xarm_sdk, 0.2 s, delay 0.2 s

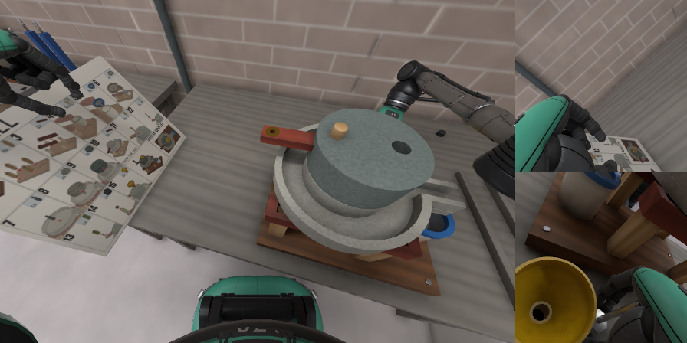R 548 -365 41, 0 0 -100, -81 58 0, 37, tips 15 21 124, 23 73 125, 6 73 125, -10 40 66, -22 39 59. L 448 329 292, 24 -11 -97, -88 41 -26, 13, tips 15 -27 124, 15 -68 125, 7 -43 74, -10 -40 66, -22 -39 59. Base. Head 0 42. Camera 183 0 466, 56 0 -83, 0 -100 0
right.set_servo_cartesian([547.8, -364.9, 41.4, -179.9, -0.1, -125.4])
right.set_gripper_position(330)
right.move_thumb(14.6, 20.5, 124.1)
right.move_index(23.3, 72.8, 125.1)
right.move_middle(6.2, 72.7, 124.6)
right.move_ring(-10.2, 39.8, 65.9)
right.move_little(-21.7, 38.8, 59.4)
left.set_servo_cartesian([448.0, 329.4, 292.2, -165.0, 0.1, -115.0])
left.set_gripper_position(119)
left.move_thumb(15.0, -26.9, 123.8)
left.move_index(14.9, -67.5, 125.5)
left.move_middle(6.6, -43.1, 74.2)
left.move_ring(-9.7, -40.1, 65.8)
left.move_little(-21.7, -38.6, 59.2)
base.move(0.0, 0.0, 0.0)
head.move(0.0, 42.1)

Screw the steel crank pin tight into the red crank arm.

right.set_servo_cartesian([547.9, -364.9, 41.5, -179.9, -0.1, -125.5])
right.set_gripper_position(230)
right.move_thumb(14.7, 27.1, 124.1)
right.move_index(23.3, 66.1, 125.1)
right.move_middle(6.2, 65.9, 124.6)
right.move_ring(-10.2, 39.8, 65.8)
right.move_little(-21.2, 39.2, 59.1)
left.set_servo_cartesian([448.0, 329.4, 291.9, -165.0, 0.1, -115.0])
left.set_gripper_position(120)
left.move_thumb(15.0, -26.7, 123.9)
left.move_index(14.8, -67.2, 125.7)
left.move_middle(6.6, -43.2, 74.5)
left.move_ring(-9.7, -40.0, 65.8)
left.move_little(-21.3, -38.8, 58.6)
head.move(0.1, 42.1)
